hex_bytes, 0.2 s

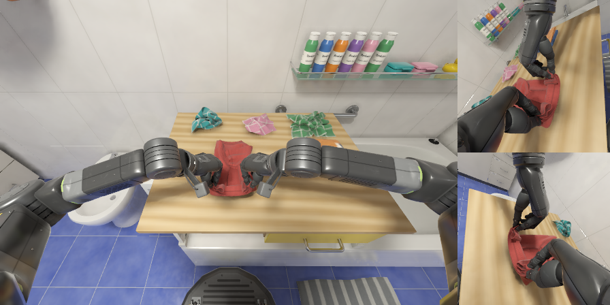R 69 463 290, 0 100 1, -72 0 70, 0, tips 16 39 125, 21 52 126, 6 52 125, -13 47 121, -28 49 109. L -53 463 291, 0 100 0, -70 0 -71, 0, tips 15 -40 126, 22 -52 126, 7 -50 126, -13 -47 121, -27 -49 109. Base. Head 0 45. Camera 1373, 0 74 67, 100 0 0

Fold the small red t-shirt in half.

7BA8407AF800800800FFF8008008008008008008008008008008008008008008007BD7BE7BB800800800FFF800800800800800800800800800800800800800800800800800800800800
